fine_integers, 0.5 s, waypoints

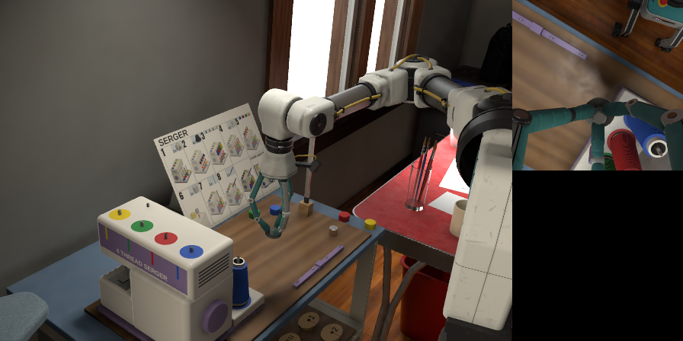R 448 -246 976, 0 -1 -100, 23 97 -1, 10, tips 0 -10 199, 11 6 199, -10 6 199. Base. Camera 67 786 1668, 35 -83 -44, -91 -41 4
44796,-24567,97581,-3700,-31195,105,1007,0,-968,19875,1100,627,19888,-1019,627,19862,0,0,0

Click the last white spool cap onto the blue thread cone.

48978,-14469,97820,-3689,-31170,-26,0,0,-33,19561,-501,-264,19196,461,-90,19265,6,-47,0
